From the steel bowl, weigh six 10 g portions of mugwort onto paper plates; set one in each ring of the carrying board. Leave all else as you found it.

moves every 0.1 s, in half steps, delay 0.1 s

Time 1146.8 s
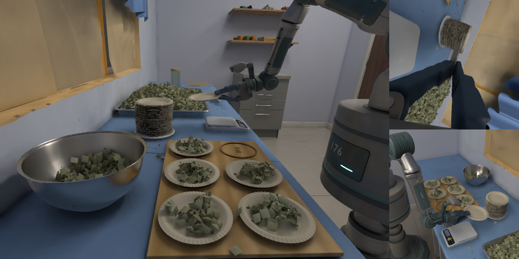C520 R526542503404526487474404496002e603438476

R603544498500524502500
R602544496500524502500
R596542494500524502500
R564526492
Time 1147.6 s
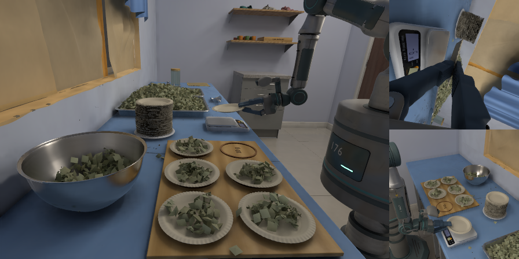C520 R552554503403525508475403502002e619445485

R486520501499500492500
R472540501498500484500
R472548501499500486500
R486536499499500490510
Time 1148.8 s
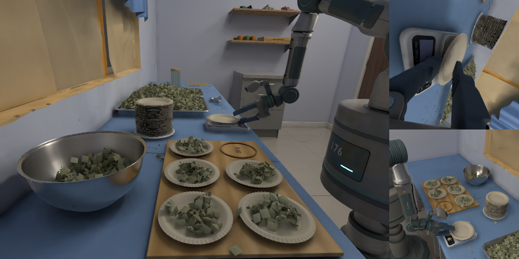C520 R548565504411544508456410504026e612443482

R540496494
R540496496
R526496495
R512498497
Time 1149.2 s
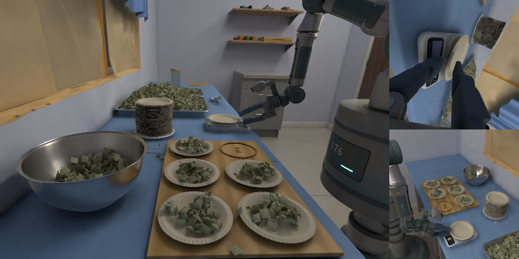C520 R555565503411544508456410504026e617443484

hold
hold
hold
R495496488499506486500
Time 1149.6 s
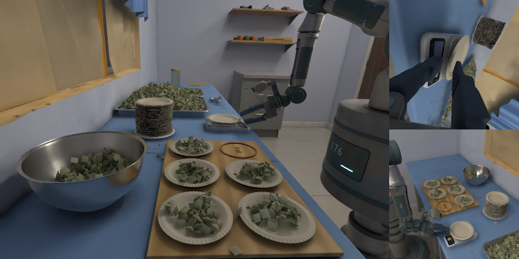C520 R555565503411544508456410504026e618443484

R488494479499514472503
R483490470498518464500
R486492470497518464505
R487492472498518464500
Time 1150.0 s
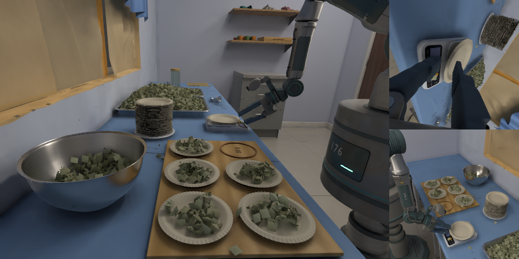C520 R553564499421560515441420510031e611434477

R488490470497518466500
R486488468497516468500
R487490468496516470503
R489490468495516470500
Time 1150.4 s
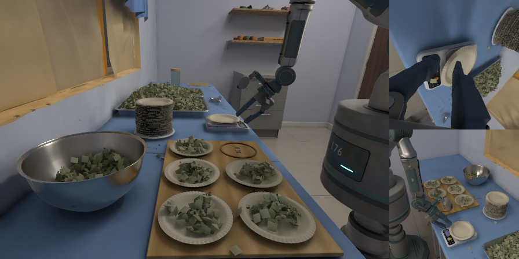C520 R550563493439576522426435519034e601422464

R490490468495518472500
R489488468493520475500
R490488468493520477503
R489488468491522478500
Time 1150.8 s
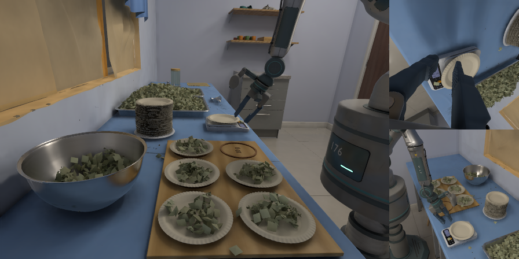C520 R547562487457587525419451531037e593415452

R490488465488522479500
R489486465485524483500
R491486464482526485503
R490488464480528486500
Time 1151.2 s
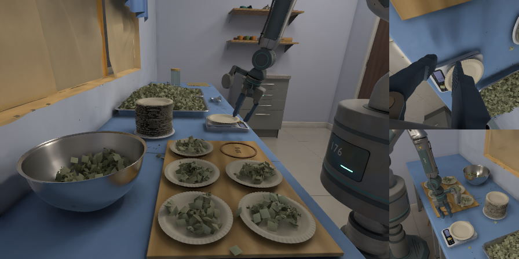C520 R545560481473594523420465548040e589411443

R490490463479526487500
R494492475485516494500
R498494488493506498500
hold
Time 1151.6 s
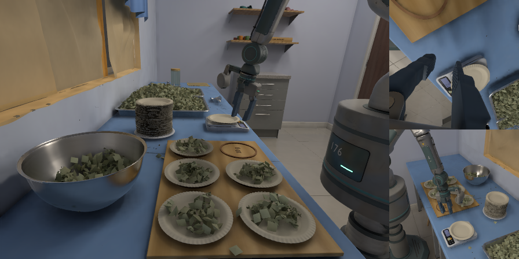C520 R543558475483597515426477563040e587410439

hold
hold
R457490484501492502503
R414482468501484502500
R385478456503478503500
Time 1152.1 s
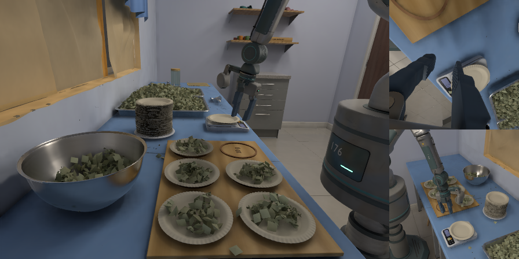C520 R541558474483597514425477562040e586410438

R388478450502478503503
R393476447502478503500
R396476441502478503500
R398478436500478504500
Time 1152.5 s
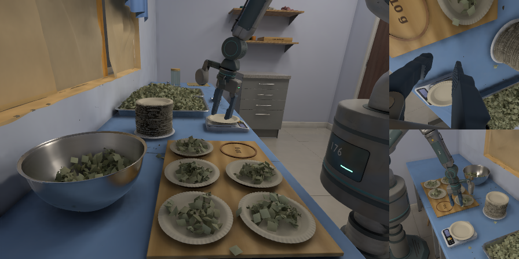C520 R519554465480597513417476550046e578412430

R400480432500478504503
R404480426500480504500
R407480422500480504500
R411478418500480504500
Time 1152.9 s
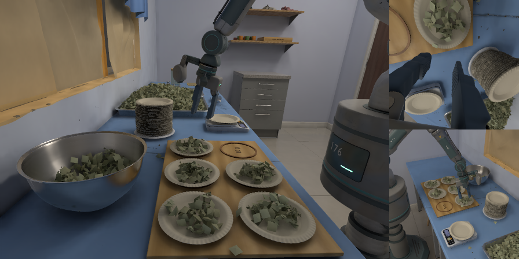C520 R498550452476597511411474537049e571415422

R414478415500480504503
R419480412499482504500
R420480410499482504500
R424480405501480504500
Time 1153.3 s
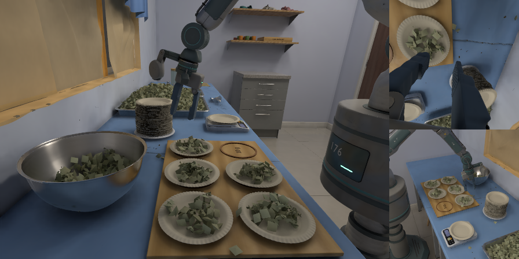C520 R481547435473596508407472525052e565419413

R429480402501480504503
R432480400499482504500
R436480397499482504500
R439482395499482504500
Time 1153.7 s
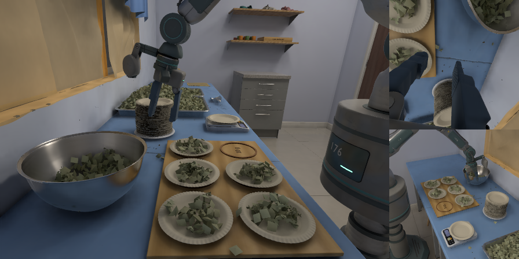C520 R466543416471596505405470512055e559423404

R442482392500482504503
R448482390500482504500
R451482388498482504500
R454484389498484504500
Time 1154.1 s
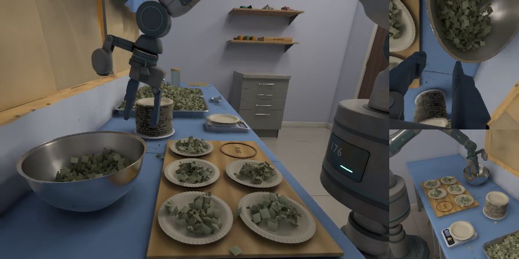C520 R454540394469595501405469501058e555428394

R458488387498484504500
R463500386500484504500
R469512394500484504503
R483512430
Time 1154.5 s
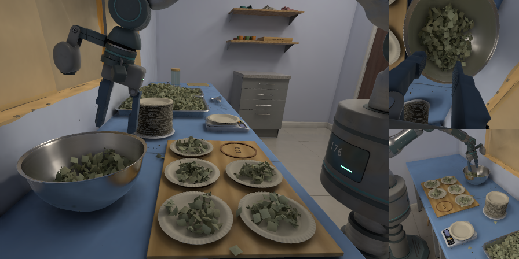C520 R445539372467594497406467490058e551435384

R495502473498496502500
hold
hold
R502498502
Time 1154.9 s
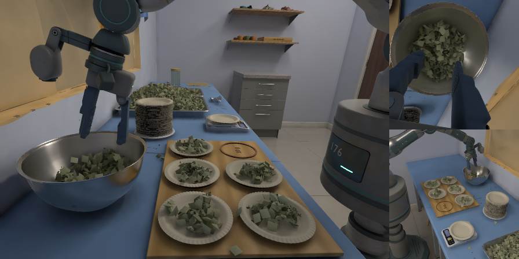C520 R443540363467594495407466486061e549439380

hold
hold
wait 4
R504496503
hold
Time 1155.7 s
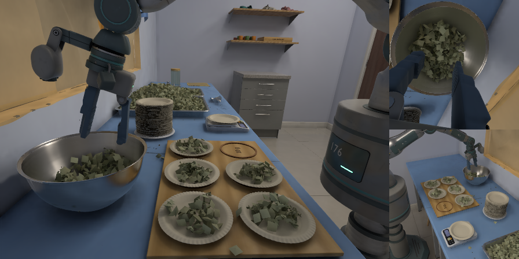C520 R442540363467594495407466486061e549439380

hold
R502498502
hold
R496502501500500502512
R465522505499500506500
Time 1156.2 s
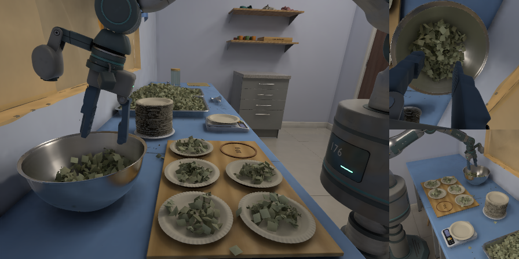C520 R443540363467594495407466486061e549439380

R428548510499500510527
R409568513498500512500
R413572512498500514500
R438572509498500512500
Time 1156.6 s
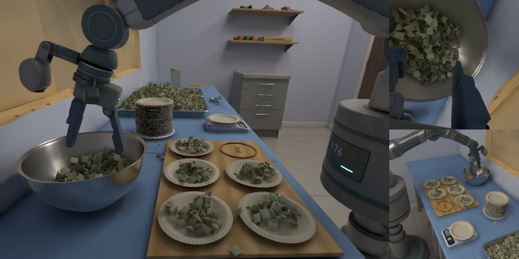C520 R431549365462592494409462486088e543454381

R465576507499500508500
R487578504
R498576502499500504500
R502564500
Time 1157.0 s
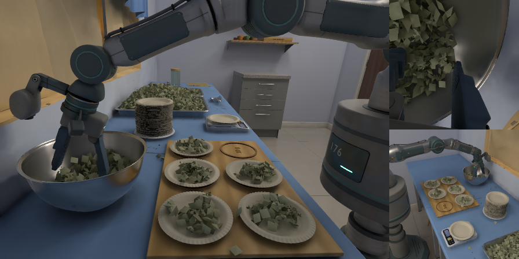C520 R421564366458591494410458487088e538475382

R504550501500500502480
R510532501501500496500
R518522503501500490460
R522522503502500488500
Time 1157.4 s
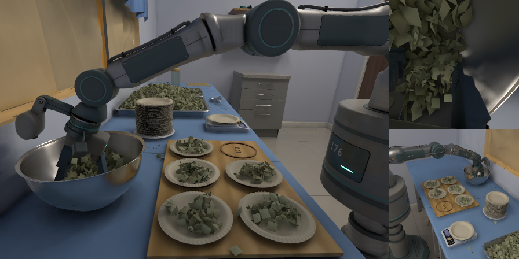C520 R421573366458591494410458487085e538484382

R520518503501500490464
R520512503501500494500
R522514503501500496484
R520508503
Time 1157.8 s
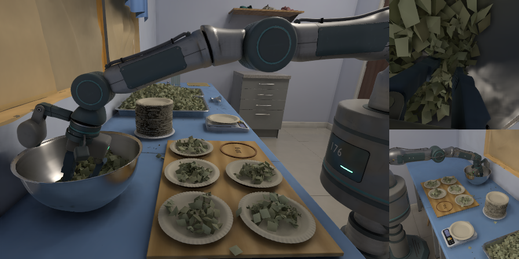C520 R425578366466594495407465486030e538491382

R518508505500500500494
R514506504499500510500
R512504504497500518500
R510500501
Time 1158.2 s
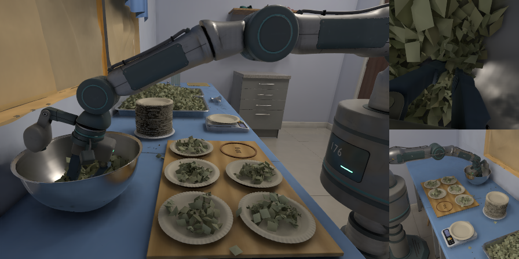C520 R427580367464593495408464486013e538484382

R506502501499500506500
hold
R502500500
R502492500500500502500
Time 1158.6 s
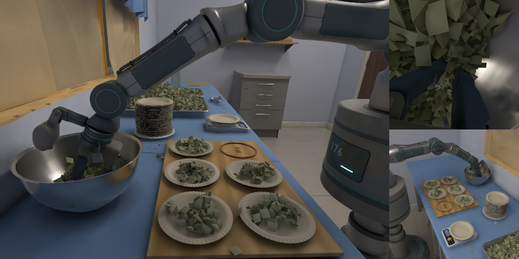C520 R428580367458591494410458486012e538476382

R502480500499500506500
R502464500499500508500
R500452500498500512500
R498438500498500514500
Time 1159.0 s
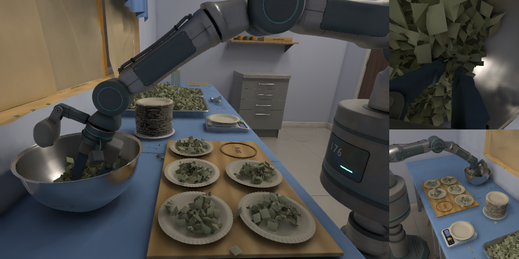C520 R428577367456589494412455487013e539471382

R500428500497502518500
R503418496497502524500
R509414491496500530500
R514414490495500534500
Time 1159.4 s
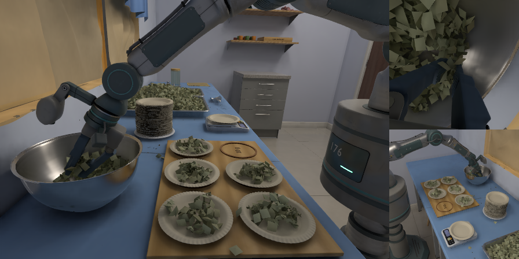C520 R428564366445583492418444488013e542457382

R515414492497500536500
R515416492495502536500
R513418490495500534500
R509446493497500522500
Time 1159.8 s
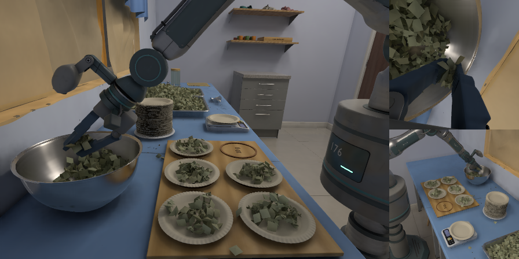C520 R430547364426567490434426490013e548440381

R504476497499500510500
hold
hold
hold
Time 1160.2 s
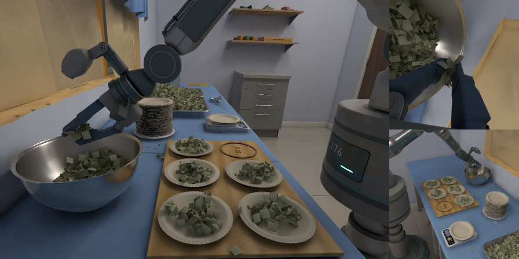C520 R431540363420559489442419492013e551436381

hold
hold
hold
hold
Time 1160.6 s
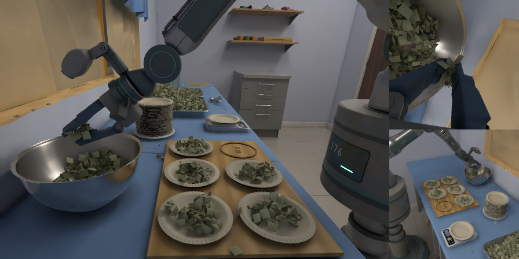C520 R431540363420559489442419492013e551436381

hold
hold
hold
hold
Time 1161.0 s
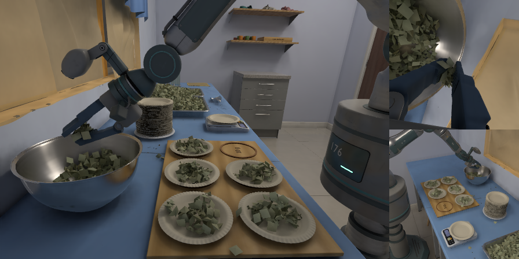C520 R431540363420559489442419492013e551436381

hold
hold
hold
hold
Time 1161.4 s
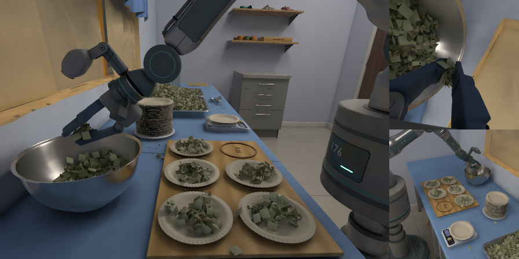C520 R431540363420559489442419492013e551436381

hold
hold
hold
hold
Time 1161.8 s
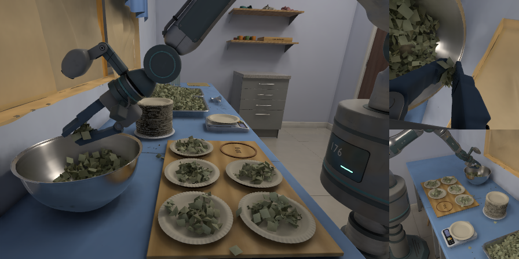C520 R431540363420559489442419492013e551436381

hold
hold
hold
hold
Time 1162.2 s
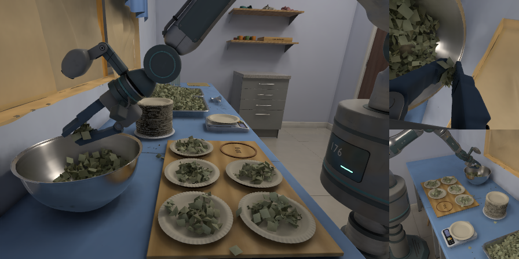C520 R431540363420559489442419492013e551436381

hold
hold
hold
hold
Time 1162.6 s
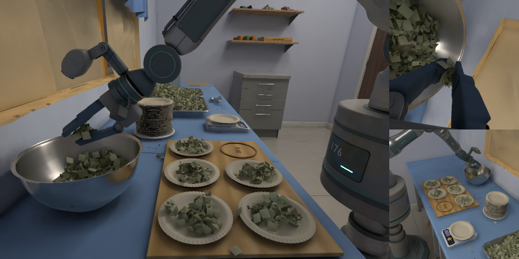C520 R431540363420559489442419492013e551436381

hold
hold
hold
hold
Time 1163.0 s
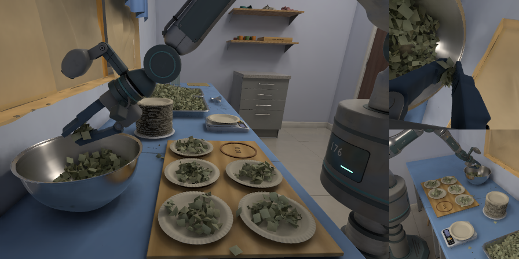C520 R431540363420559489442419492013e551436381

hold
hold
hold
hold
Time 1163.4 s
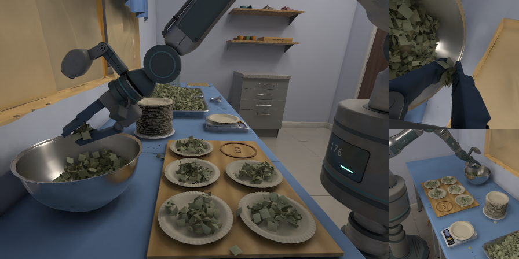C520 R431540363420559489442419492013e551436381

hold
hold
hold
hold
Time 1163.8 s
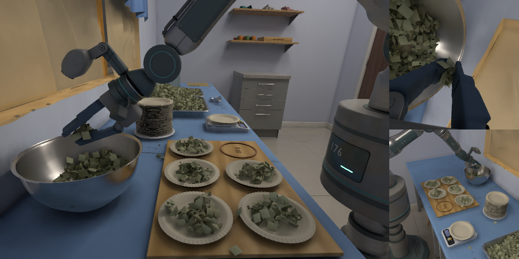C520 R431540363420559489442419492013e551436381

hold
hold
hold
hold
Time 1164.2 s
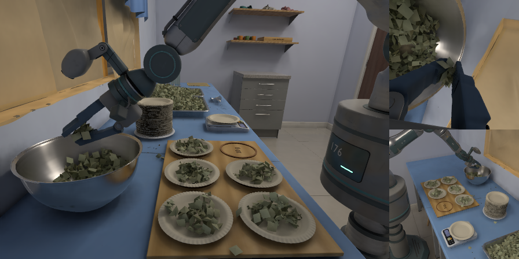C520 R431540363420559489442419492013e551436381

hold
hold
hold
hold
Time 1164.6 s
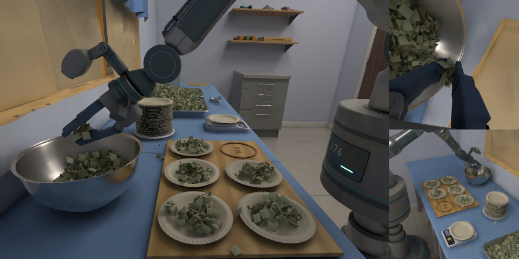C520 R431540363420559489442419492013e551436381

hold
R519518466
R531536448
R520534515
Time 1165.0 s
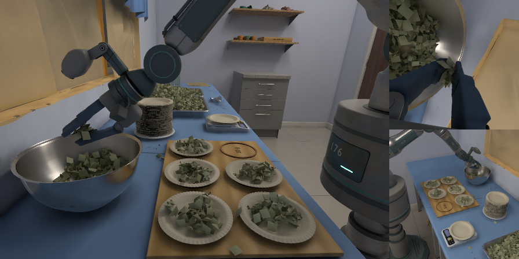C520 R432541362420559489442419492013e551436380

R496510594
R498500544
R512498437
R509498459
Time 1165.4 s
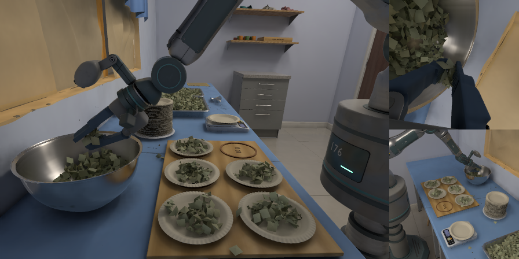C520 R433546369420559489442419492013e550438383

R491492569
R480476576
R483458490
R493464441
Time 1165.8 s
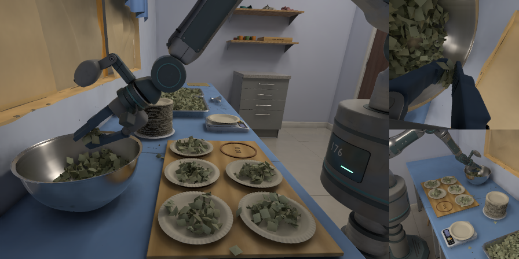C520 R432545371420559489442419492013e550437385

hold
hold
hold
R502496500
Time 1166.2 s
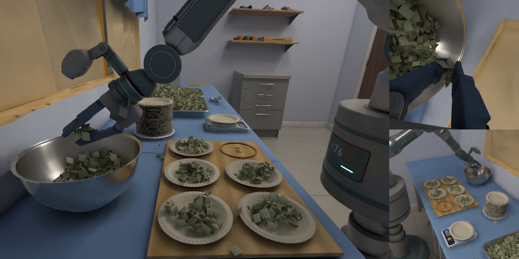C520 R431541363420559489441419492013e551436381

hold
hold
hold
hold
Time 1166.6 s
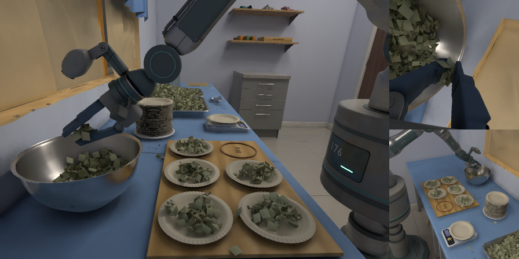C520 R431540363420559489442419492013e551436381

hold
hold
hold
hold
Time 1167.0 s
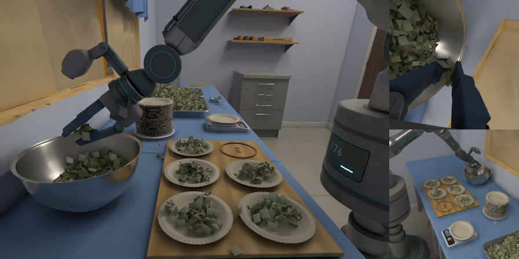C520 R431540363420559489442419492013e551436381

hold
hold
hold
hold
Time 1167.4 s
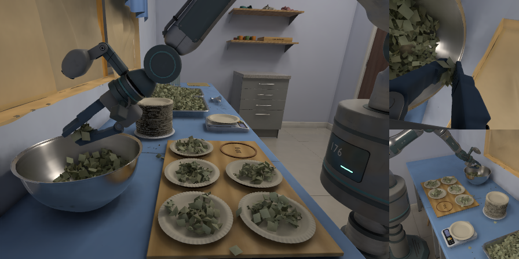C520 R431540363420559489442419492013e551436381

hold
hold
hold
hold
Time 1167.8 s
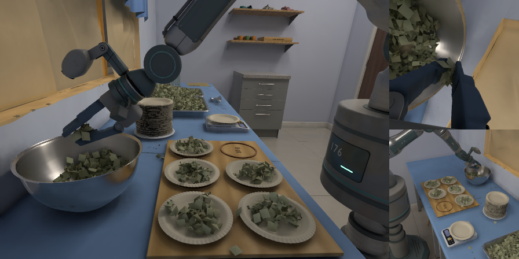C520 R431541363420559489442419492013e551436381

hold
hold
hold
hold
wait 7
